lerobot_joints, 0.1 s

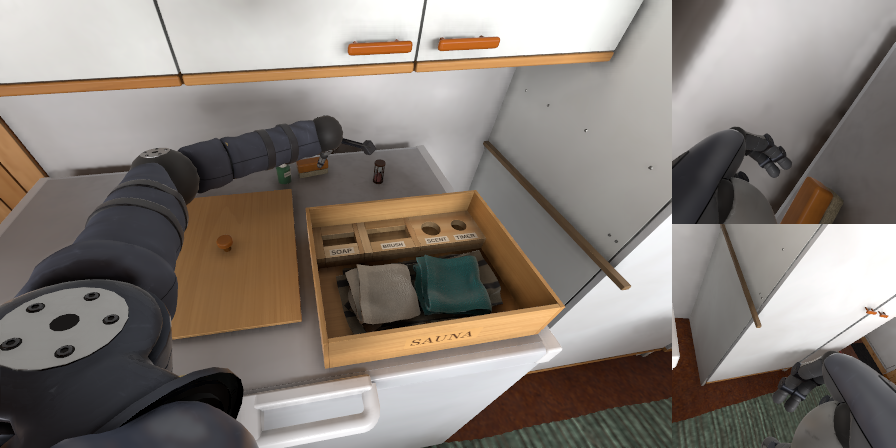R joints 90 80 -68 133 75 -84 54, 436 -295 234, 0 0 -100, 100 0 0, 32, tips 15 23 124, 24 70 125, 6 71 125, -10 40 66, -21 39 60. L joints 68 55 -74 74 22 -63 60, 686 525 82, 14 39 -91, -83 -45 -32, 58, tips 15 -10 125, 24 -83 125, 6 -84 125, -10 -40 66, -21 -39 60. Torso joints 715. Base. Head 37 45. Camera 117 50 544, 57 43 -71, 60 -80 0
{"right_j1.pos": 89.9, "right_j2.pos": 79.5, "right_j3.pos": -67.7, "right_j4.pos": 133.4, "right_j5.pos": 75.4, "right_j6.pos": -84.1, "right_j7.pos": 53.5, "right_grip.pos": 34, "right_thumb_x.pos": 15.1, "right_thumb_y.pos": 23.2, "right_thumb_z.pos": 124.1, "right_index_x.pos": 24.0, "right_index_y.pos": 70.5, "right_index_z.pos": 125.0, "right_middle_x.pos": 6.3, "right_middle_y.pos": 70.6, "right_middle_z.pos": 125.5, "right_ring_x.pos": -9.6, "right_ring_y.pos": 40.2, "right_ring_z.pos": 65.7, "right_little_x.pos": -21.3, "right_little_y.pos": 38.9, "right_little_z.pos": 59.9, "left_j1.pos": 68.5, "left_j2.pos": 55.2, "left_j3.pos": -73.8, "left_j4.pos": 73.7, "left_j5.pos": 22.4, "left_j6.pos": -62.8, "left_j7.pos": 60.0, "left_grip.pos": 61, "left_thumb_x.pos": 15.1, "left_thumb_y.pos": -10.4, "left_thumb_z.pos": 124.7, "left_index_x.pos": 23.9, "left_index_y.pos": -83.3, "left_index_z.pos": 125.3, "left_middle_x.pos": 5.9, "left_middle_y.pos": -83.8, "left_middle_z.pos": 125.3, "left_ring_x.pos": -9.5, "left_ring_y.pos": -39.8, "left_ring_z.pos": 65.9, "left_little_x.pos": -21.3, "left_little_y.pos": -38.7, "left_little_z.pos": 59.5, "t1.pos": 714.6, "forward.pos": 0.0, "left.pos": 0.0, "turn_left.pos": 0.0, "pan.pos": 36.9, "tilt.pos": 44.9}

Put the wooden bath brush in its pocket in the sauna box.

{"right_j1.pos": 89.9, "right_j2.pos": 79.5, "right_j3.pos": -67.7, "right_j4.pos": 133.4, "right_j5.pos": 75.3, "right_j6.pos": -84.1, "right_j7.pos": 53.5, "right_grip.pos": 34, "right_thumb_x.pos": 14.9, "right_thumb_y.pos": 23.7, "right_thumb_z.pos": 124.0, "right_index_x.pos": 24.0, "right_index_y.pos": 70.4, "right_index_z.pos": 125.0, "right_middle_x.pos": 6.3, "right_middle_y.pos": 70.4, "right_middle_z.pos": 125.4, "right_ring_x.pos": -9.6, "right_ring_y.pos": 40.2, "right_ring_z.pos": 65.8, "right_little_x.pos": -21.2, "right_little_y.pos": 39.3, "right_little_z.pos": 60.1, "left_j1.pos": 68.8, "left_j2.pos": 54.6, "left_j3.pos": -74.0, "left_j4.pos": 72.1, "left_j5.pos": 21.6, "left_j6.pos": -65.4, "left_j7.pos": 68.1, "left_grip.pos": 61, "left_thumb_x.pos": 15.2, "left_thumb_y.pos": -10.2, "left_thumb_z.pos": 124.7, "left_index_x.pos": 23.9, "left_index_y.pos": -83.5, "left_index_z.pos": 125.3, "left_middle_x.pos": 5.9, "left_middle_y.pos": -83.8, "left_middle_z.pos": 125.2, "left_ring_x.pos": -9.5, "left_ring_y.pos": -39.8, "left_ring_z.pos": 66.0, "left_little_x.pos": -21.0, "left_little_y.pos": -38.7, "left_little_z.pos": 59.6, "t1.pos": 714.9, "forward.pos": 0.0, "left.pos": 0.0, "turn_left.pos": 0.0, "pan.pos": 36.9, "tilt.pos": 44.9}
